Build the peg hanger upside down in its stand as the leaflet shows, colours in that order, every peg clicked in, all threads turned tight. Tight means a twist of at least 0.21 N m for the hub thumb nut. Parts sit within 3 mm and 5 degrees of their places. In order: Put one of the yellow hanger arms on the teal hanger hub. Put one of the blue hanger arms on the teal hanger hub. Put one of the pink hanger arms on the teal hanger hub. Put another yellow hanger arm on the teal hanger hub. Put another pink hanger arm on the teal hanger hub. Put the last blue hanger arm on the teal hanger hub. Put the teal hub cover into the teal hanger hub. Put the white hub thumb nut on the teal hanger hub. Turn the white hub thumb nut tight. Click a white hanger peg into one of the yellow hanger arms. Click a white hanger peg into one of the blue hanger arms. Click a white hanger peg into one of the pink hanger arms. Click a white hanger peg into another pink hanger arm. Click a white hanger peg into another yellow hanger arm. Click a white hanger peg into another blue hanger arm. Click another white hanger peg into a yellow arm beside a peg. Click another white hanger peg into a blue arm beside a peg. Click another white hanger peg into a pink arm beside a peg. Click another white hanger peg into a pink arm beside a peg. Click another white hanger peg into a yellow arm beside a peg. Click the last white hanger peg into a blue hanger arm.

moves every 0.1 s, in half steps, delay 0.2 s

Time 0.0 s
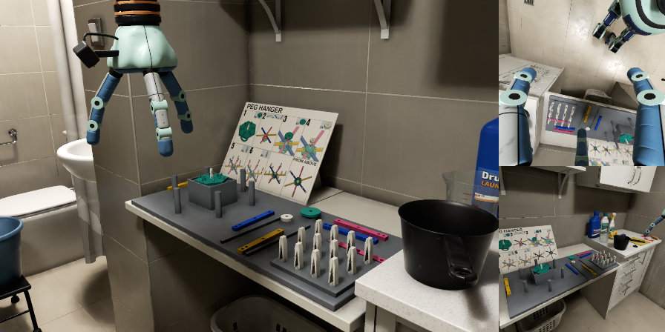C516 R463527394500600500454500589142t500418647i571541647m429541647e377453394

hold
B504501502
B513503508
B525506515
B537509523
B547512529
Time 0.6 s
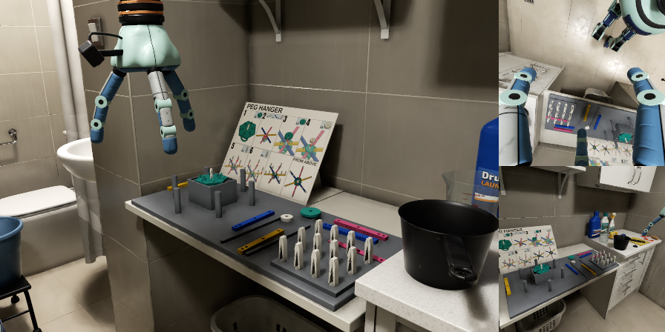C516 R467527399501600500452500588142t500418647i571541647m429541647e381453397

B554514533
B559515536
B562515538
B560515537
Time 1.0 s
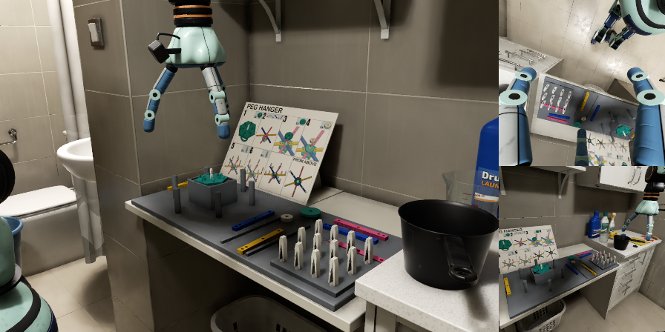C516 R483527424501600500444500583142t500418647i571541647m429541647e398453413

B556515535
B550513531
B542511526
B532508520
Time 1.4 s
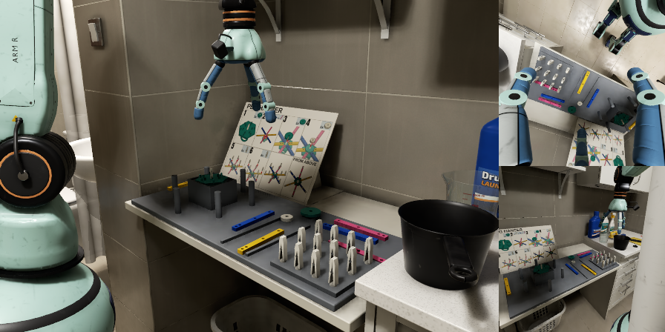C516 R498527453500600500435501576142t500418647i571541647m429541647e414453433

B521505513
hold
hold
hold
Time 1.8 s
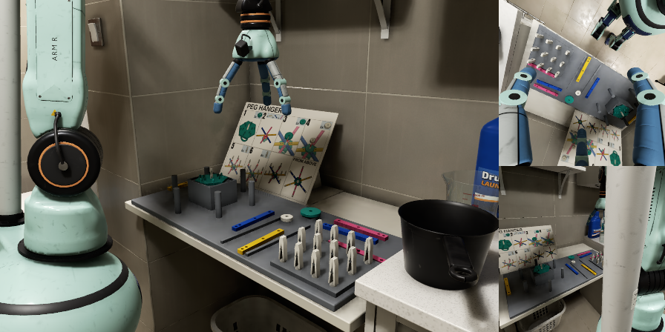C516 R503528465500600499432501573142t500418647i571541647m429541647e420453442

hold
hold
hold
hold
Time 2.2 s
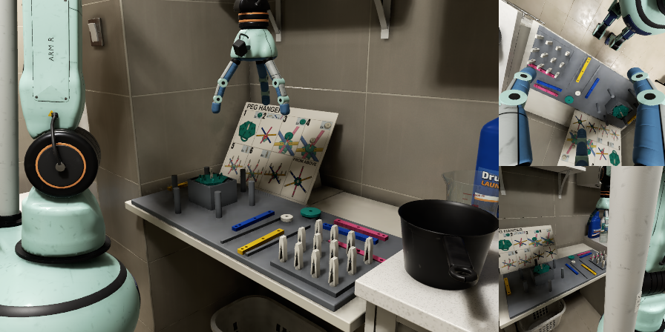C516 R502527464500600500432500573142t500418647i571541647m429541647e419453441

hold
hold
E498500
E482497
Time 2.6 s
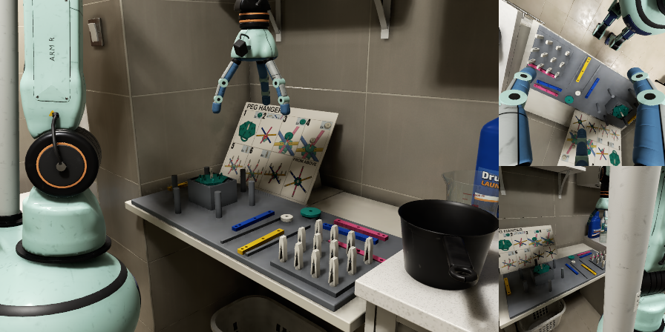C516 R502527464500600500432500573142t500418647i571541647m429541647e419453441

E456492
E433488
E430487
E449490
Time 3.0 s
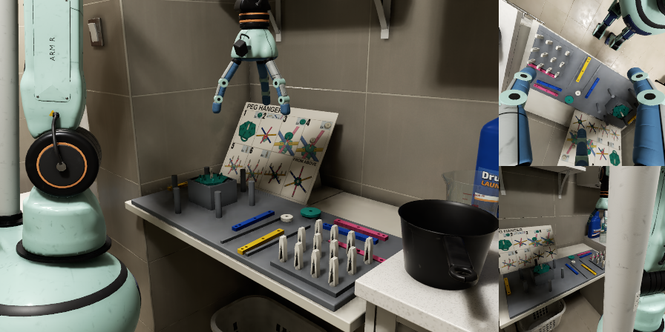C516 R502527464500600500432500573142t500418647i571541647m429541647e419453441

hold
hold
hold
hold
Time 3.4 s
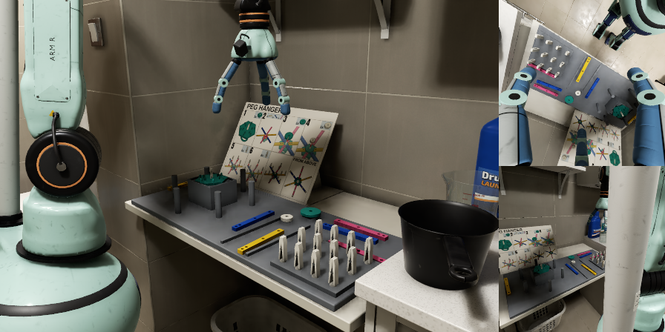C516 R502527464500600500432500573142t500418647i571541647m429541647e419453441

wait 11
R499498502t500504500i496498500m504498500
R500502504t500512500i490494500m510494500
R500526506i490494500m510494500
R501558509500498500500t500510499i491495499m509495499
R501588513t500507500i491495500m509495500
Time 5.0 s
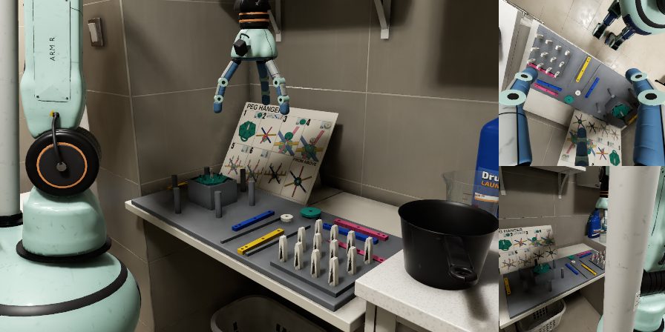C516 R503528465501600500432501573132t500426647i564537647m436537647e420453441

R502606518500498500500t500506500i490495500m510495500
R501614522500496500500t500505500i490494500m510494500
R499616525t500506500i490494500m510494500
R499616525501498498500t500507500i490494500m510494500
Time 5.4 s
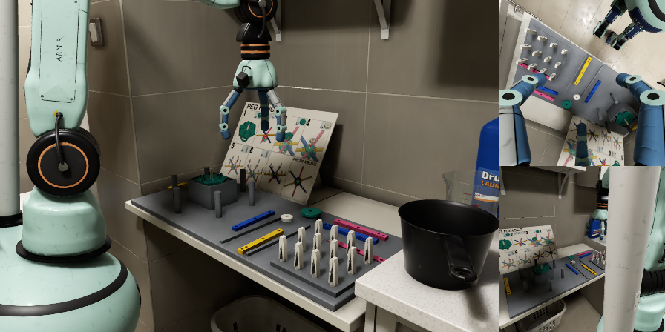C516 R503548468500600499431500572109t500435647i553531647m447531647e428454444

R501616526503496499500t500508500i490494500m510494500
R502616522t500508500i490494497m510494497
R499616519500498500500t500509500i490494492m510494492
R499612515t500509500i490494489m510494489
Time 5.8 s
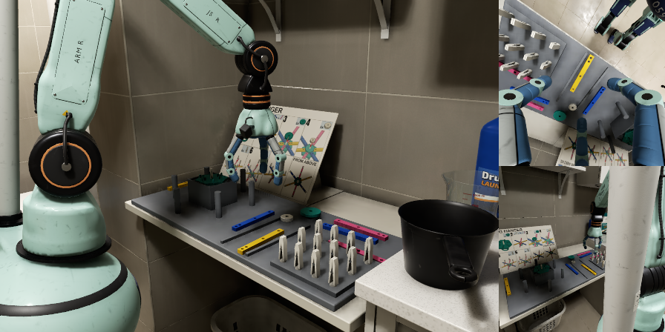C516 R503577474500600500429500570082t500445647i540523646m460523646e442458450

R500604513501498498500t500509499i490494489m510494489
R502588507t500512493i490494493m510494493
R500568504t500512490i490495496m510495496
R499544502t500513487i492496498m508496498
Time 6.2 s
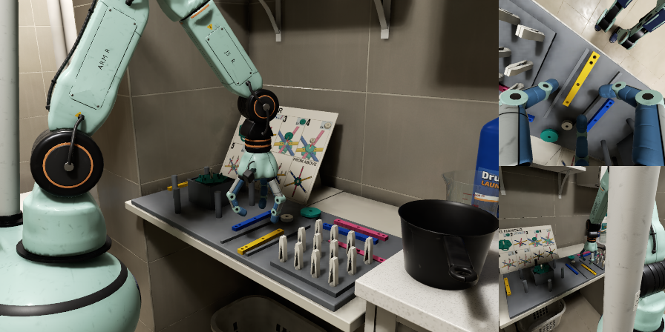C516 R503597477499600499428500569058t500455646i528516635m472516635e457466458

R500526500t500511491i495497499m505497499
R500512500t500508496
Rt500506499
Rt500505500
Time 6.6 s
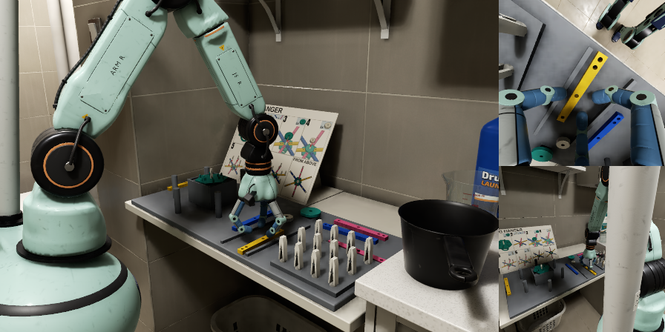C516 R503606477500600500428500569034t500470633i520512633m480512633e461469460

Rt500505499
Rt500504500
Rt500502500
hold
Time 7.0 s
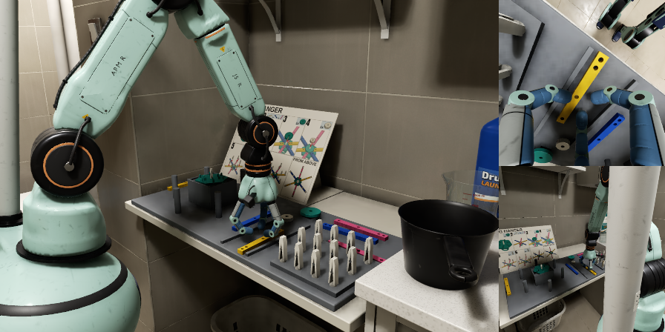C516 R503606477500600500428500569029t500477632i519511632m481511632e461469460

hold
R499510502
R499520502
R501522503
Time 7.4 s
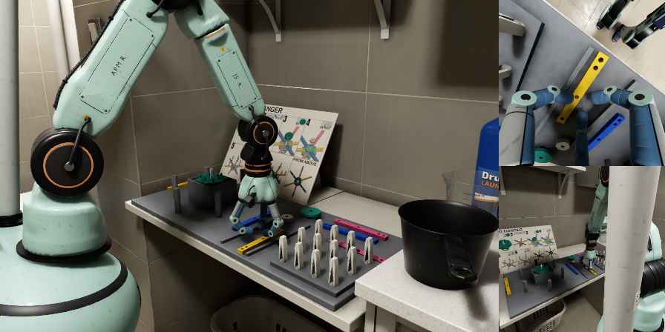C516 R503607477500600500428500569028t500478633i519511632m481511632e462470461

R501518503
R500510500
R500504500
R497504503
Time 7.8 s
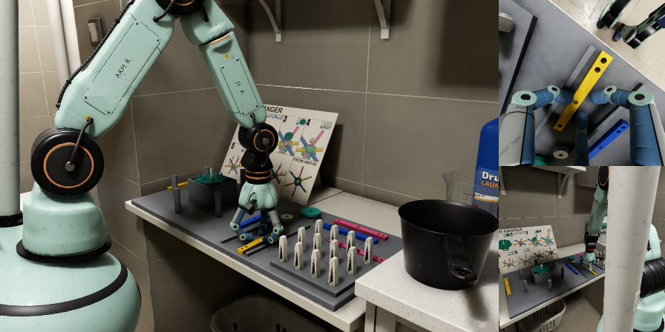C516 R503611478500600500428500569028t500478632i519511632m481511632e464472462

R491504507
R488504509
R490504509
R490504509
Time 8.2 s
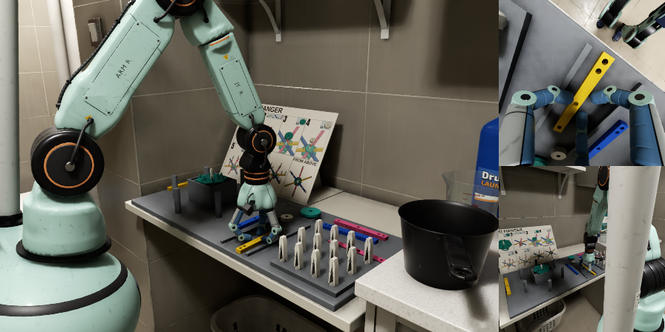C516 R502611479500600500428500569028t500478632i519511632m481511632e464472463

R490504509
R493502506
R497502503
hold
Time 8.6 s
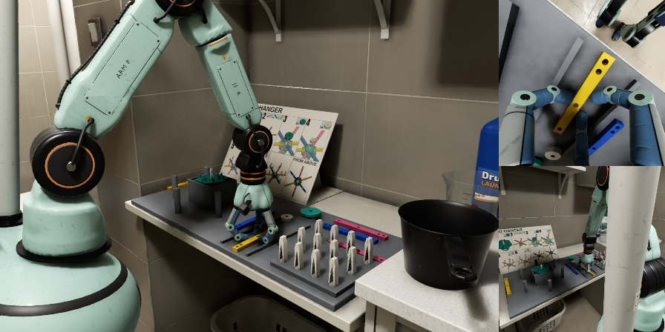C516 R500612481500600500428500569029t500478633i519511632m481511632e463472464

hold
Ri499500500m501500500
Rt500505500i496498500m504498500
hold
Ri496498500m504498500
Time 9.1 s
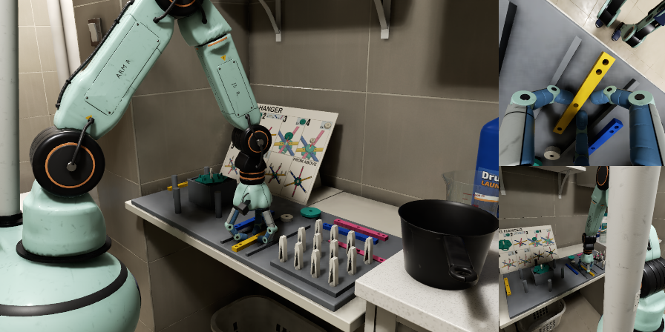C516 R500612481500600500428501569027t500478633i518511632m482511632e463472464

Rt500499500i496497500m499500500
Ri496497500m499500500
Rt500500499i500499499m501499499
Rt500503499i498498498m504497498
Rt500505498i496497497m506496497
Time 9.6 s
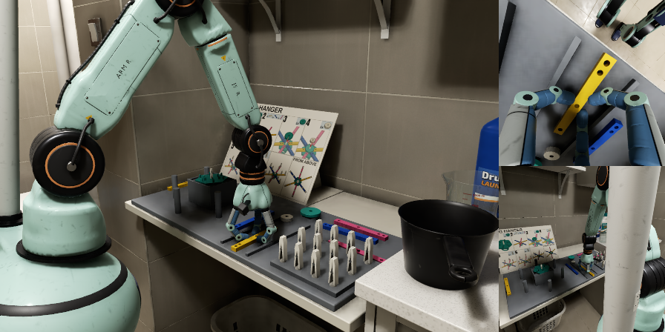C516 R500612481500600500428500569022t500480633i514509633m483510633e463472464

R500496500i496497497
R500488500
R499476508500506500500i497496498
R495466524500514500500i498496498m501497499
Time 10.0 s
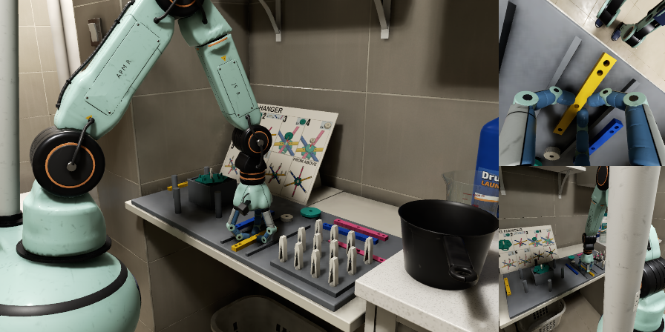C516 R500611481500600500428500569018t500481632i513509632m487509632e463471463

R491444552500526500500
R489412583502542501500i498497498m502497498
R483404609502558501500
R481416627501570503500
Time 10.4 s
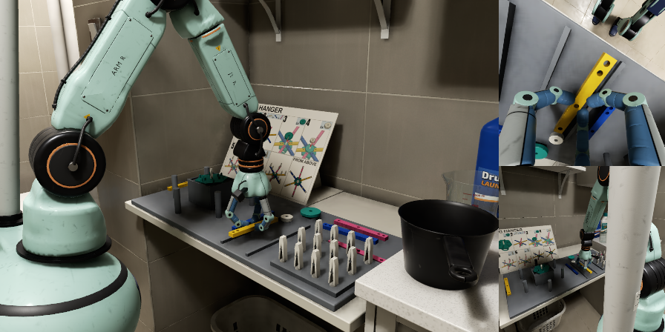C516 R499601489500600500440500580018t500481633i512509632m487509632e454466463

R479444637503574503500
R481476640504574501500
R480494631504570501500
R481500616504564501500
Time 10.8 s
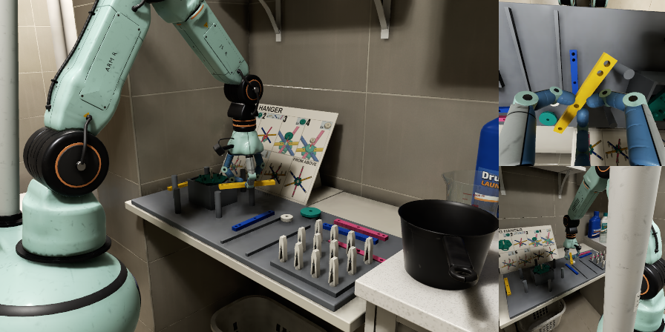C516 R495585517500600501487499599017t500481633i512509632m487509631e449467470

R485508593504550501500
R491520560504532500500
R495524530503516499500
R498520510502506501500
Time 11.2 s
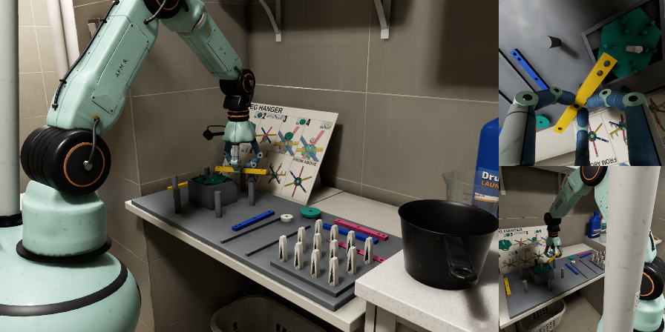C516 R491586539501600502529497596017t500481633i512509632m487509631e450473480

R501512503
hold
R500502500
hold
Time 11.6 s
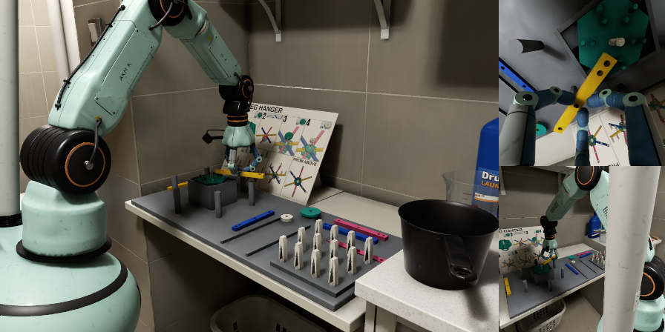C516 R491589542501600503534497594017t500481633i512509632m487509631e451475482

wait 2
R500504500
R500508500
R500510500
R500510500
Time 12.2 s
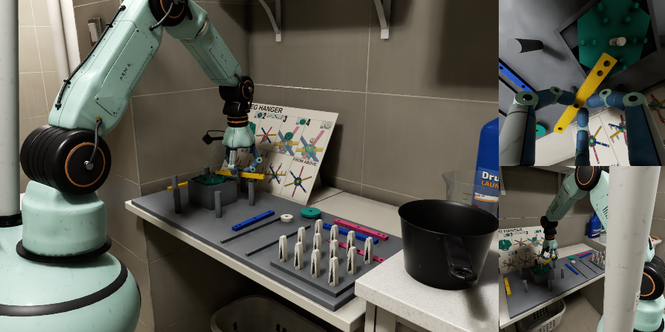C516 R491590542501600504534496594017t500481633i512509632m487509631e452475482

R500508500
R500508500
R500508500
R500508500
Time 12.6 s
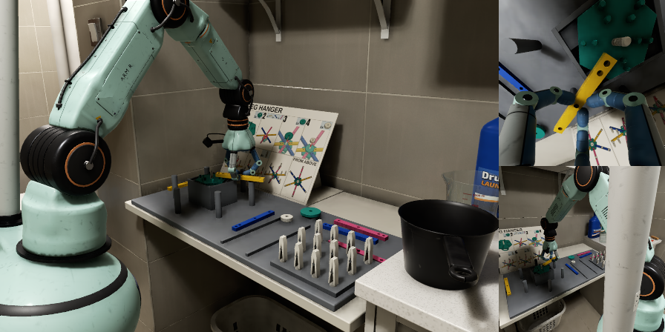C516 R491592542501600503534496594017t500481633i512509632m487509631e452476483

R500510500
R500508500
R500500500
hold
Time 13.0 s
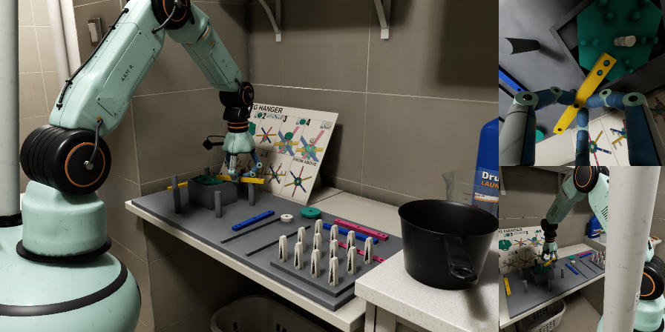C516 R491594542501600504534496594017t500481632i512509631m488509631e452477484

R500500500
hold
hold
hold
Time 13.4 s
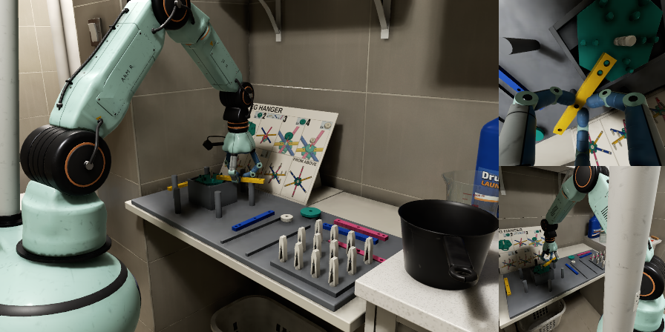C516 R491593542501600504534496594017t500481632i512509631m488509631e452477483

Rm501497499
Rt500501500i499499500m501499500
Rt500499500i501500500m499500500
Rt500497500i503501500m497501500
Rt500497500i503502500m497502500
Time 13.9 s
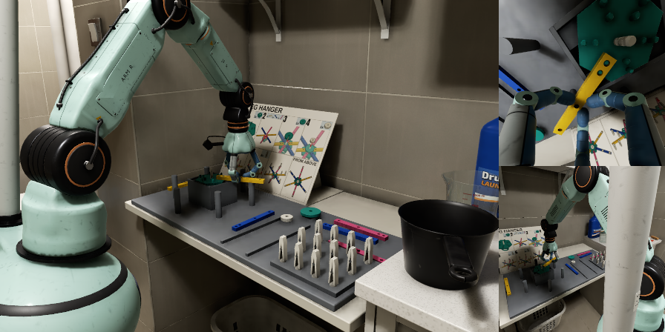C516 R491593542501600503534496594018t500480633i512509632m488509631e452476483

hold
hold
Ri503501501m497500501
Ri503500501m497500501
Rt500501500i503500501m497500501
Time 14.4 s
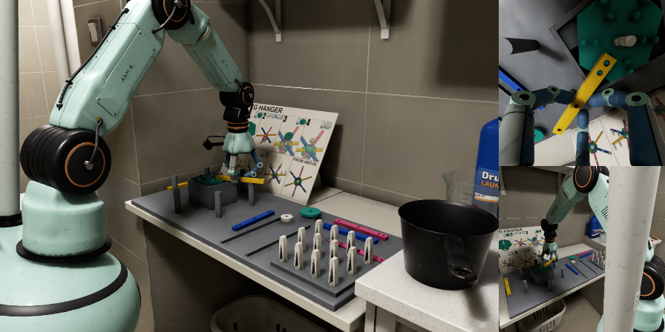C516 R491593542501600504534496594024t500477633i515511632m484511631e452477483

Ri502500500
R500494500i502500500
R500490500
R500484500
R500476500
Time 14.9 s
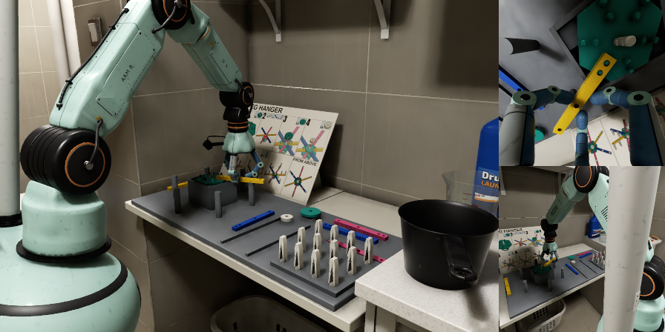C516 R491593542501600503534496594027t500478633i518511632m482511632e452476483

R509470493
R521468484500504500500
R542474466503508499500
R566482448503510499500
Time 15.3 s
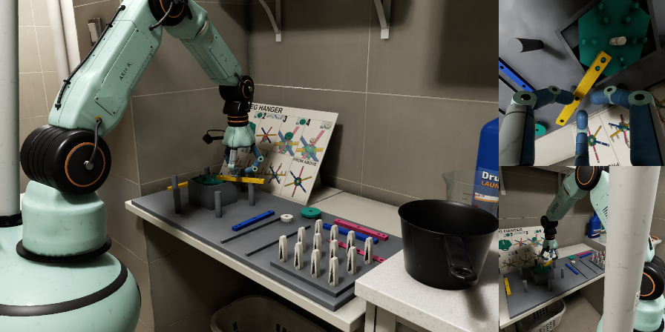C516 R492587541501600504534496594027t500478633i519511632m482511632e451474480

R586492429503514499500
R598498419503516497500
R604500415503516497500
R606500413503518497500
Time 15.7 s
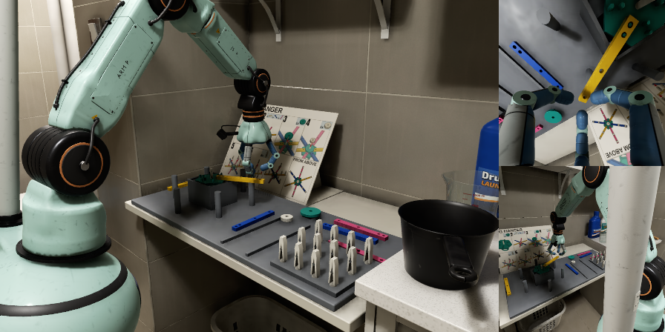C516 R507584528502600506542494590027t500478633i519511632m482511632e457472473

R606500413503518497500
R604502413503518497500
R604510413503518497500
R604524415501518496500
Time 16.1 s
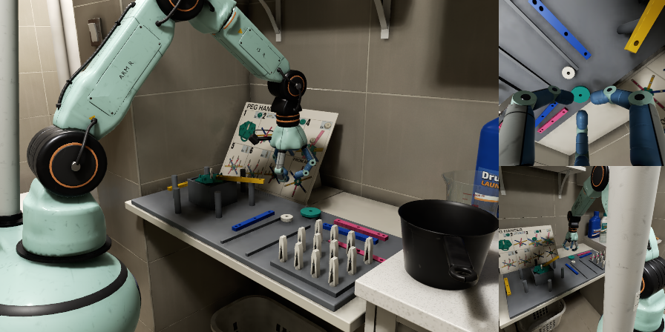C516 R531584509505600509553490584027t500478633i519511632m482511632e466475466

R595548422502516494500
R580572433502514494500
R558576451501510496500
R537566469501506498500
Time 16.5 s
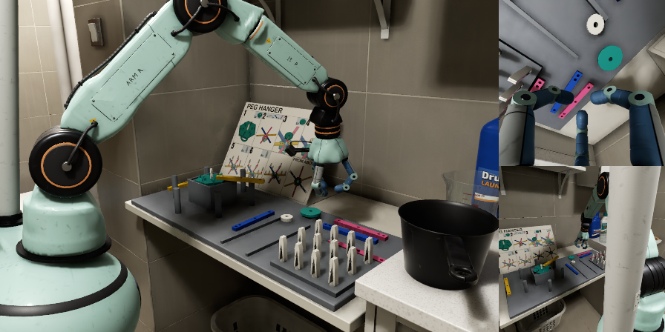C516 R552591491508599510563487576027t500478633i519511632m482511632e479484461

R518550485
R505530498
R499514502
hold
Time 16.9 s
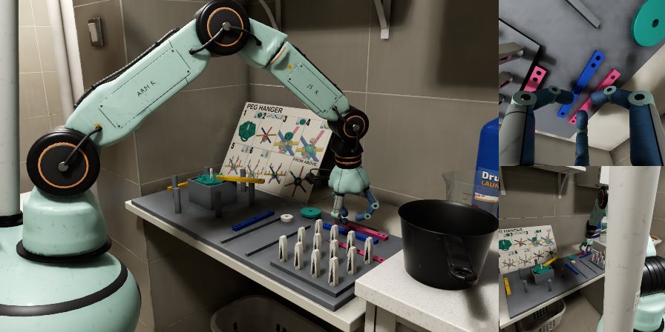C516 R559604485509599510566487574027t500478633i519511632m482511632e486492461

hold
hold
R500500500
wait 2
R503512499
R503526499500502500500
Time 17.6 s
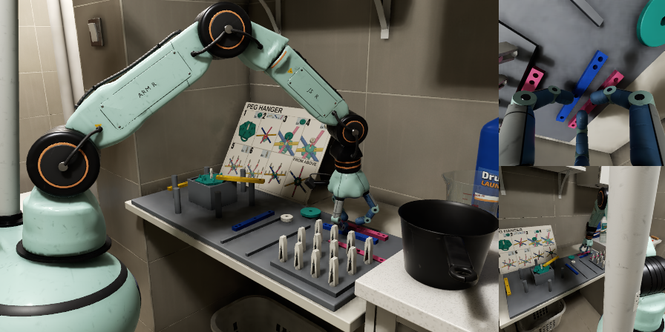C516 R559605486509599510566486574027t500478633i519511632m482511632e486492461

R502528501
R500522500
R498512499
R500506500
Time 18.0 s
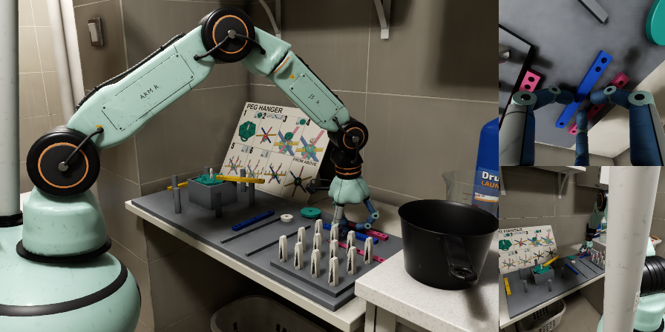C516 R559610486509599510567486573027t500478633i519511632m482511632e488495461

hold
hold
hold
Rt500505500i496497500m504497500
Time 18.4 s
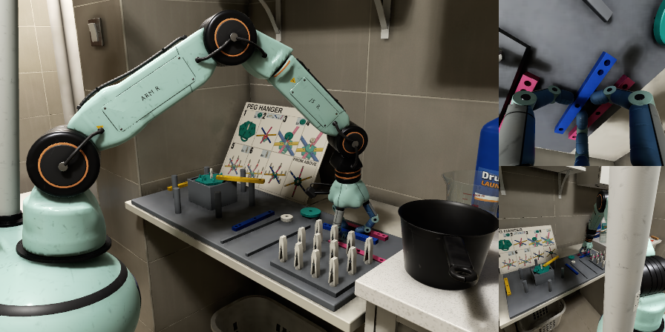C516 R559611486509599510567486573027t500478632i519511632m482511632e488495461

hold
Rt500505500
Rt500499500i496497500m504497500
Ri495497500m504497500
Rt500500499i499499499m501499499
Rt500504498i497498497m502498497
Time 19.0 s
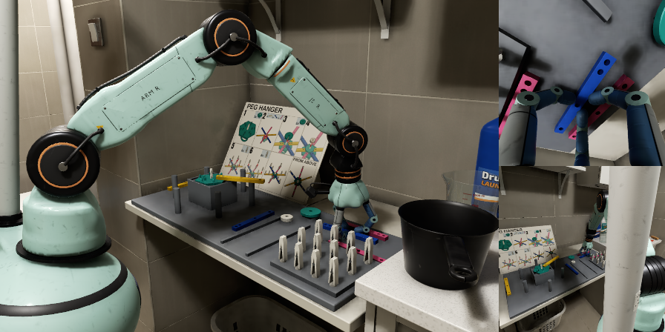C516 R559611486509599510567486573021t500480633i516509633m485509633e488495461

Rt500506497i497497496m504497496
R500498500i496497497
R500490500
R492480504500502500500
